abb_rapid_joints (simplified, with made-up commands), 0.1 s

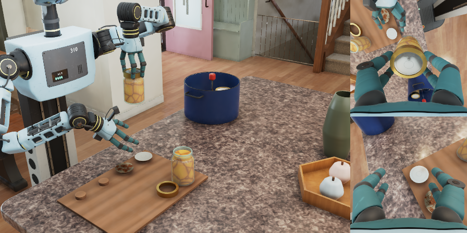R joints 21 34 -39 121 60 -61 80, 429 9 106, 25 75 -61, 89 -42 -16, 92, tips 18 -54 131, 19 54 131, -19 54 131, -19 -54 131. L joints 113 39 -82 111 -65 104 -124, 380 107 327, 0 -1 -100, -94 35 0, 58, tips 19 37 131, 19 -38 131, -19 -37 131, -19 36 131. Torso joints 794. Base. Camera 1426 -877 808, -59 69 -42, 76 64 -2
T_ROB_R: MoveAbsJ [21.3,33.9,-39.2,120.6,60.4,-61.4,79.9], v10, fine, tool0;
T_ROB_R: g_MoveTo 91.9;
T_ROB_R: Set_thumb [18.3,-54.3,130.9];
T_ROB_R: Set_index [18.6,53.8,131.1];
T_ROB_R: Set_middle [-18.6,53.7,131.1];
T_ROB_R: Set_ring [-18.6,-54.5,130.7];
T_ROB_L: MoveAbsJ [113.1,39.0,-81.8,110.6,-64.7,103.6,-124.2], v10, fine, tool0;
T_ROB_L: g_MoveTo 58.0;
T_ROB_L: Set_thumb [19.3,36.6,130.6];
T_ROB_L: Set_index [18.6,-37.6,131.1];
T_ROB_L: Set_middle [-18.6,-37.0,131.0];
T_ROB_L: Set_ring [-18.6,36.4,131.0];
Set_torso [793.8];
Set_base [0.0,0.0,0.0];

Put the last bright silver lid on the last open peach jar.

T_ROB_R: MoveAbsJ [29.4,23.2,-46.8,116.7,39.2,-74.9,102.4], v500, fine, tool0;
T_ROB_R: g_MoveTo 92.2;
T_ROB_R: Set_thumb [18.3,-54.2,130.9];
T_ROB_R: Set_index [18.6,54.9,130.9];
T_ROB_R: Set_middle [-18.6,53.9,131.0];
T_ROB_R: Set_ring [-18.6,-54.7,130.9];
T_ROB_L: MoveAbsJ [114.9,51.9,-82.8,113.8,-64.0,107.5,-124.2], v600, fine, tool0;
T_ROB_L: g_MoveTo 43.3;
T_ROB_L: Set_thumb [18.5,13.4,125.8];
T_ROB_L: Set_index [19.6,0.4,120.1];
T_ROB_L: Set_middle [-17.6,-0.1,120.0];
T_ROB_L: Set_ring [-17.6,-0.6,120.0];
Set_base [-0.1,0.0,0.0];
